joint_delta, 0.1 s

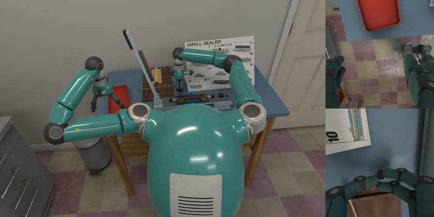R joints 130 27 -82 70 108 -90 -114, 515 76 32, -9 1 -100, -99 -7 8, 0, tips 0 -10 131, 12 13 132, -12 1 129. L joints 127 147 -55 137 -45 116 -60, 183 404 173, 0 0 -100, 0 -100 0, 126, tips 0 75 145, 12 -74 147, -12 -74 147. Torso joints 353. Base. Camera -554 28 826, 74 11 -66, 8 -99 -8

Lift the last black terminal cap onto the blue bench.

R481493497487480509453499t500506497i500491495m500500500 L500501496502498498499500 T502 B500500500
